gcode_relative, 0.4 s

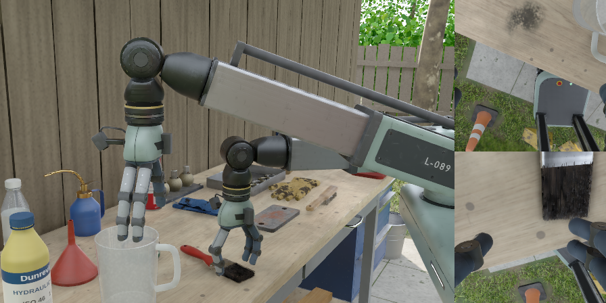R 539 54 61, 0 0 -100, -60 -80 0, 70, tips 0 -44 145, 12 43 146, -12 43 147. L 645 317 260, 0 0 -100, 0 -100 0, 126, tips 0 75 145, 12 -74 147, -12 -74 147. Camera 395 1030 540, 16 -96 -23, -99 -17 2

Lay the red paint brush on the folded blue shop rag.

T1 G91 G1 X21.0 Y-38.1 Z0.1 A0.0 B0.0 C1.0 S70.5
T2 G91 G1 X0.0 Y-0.1 Z0.0
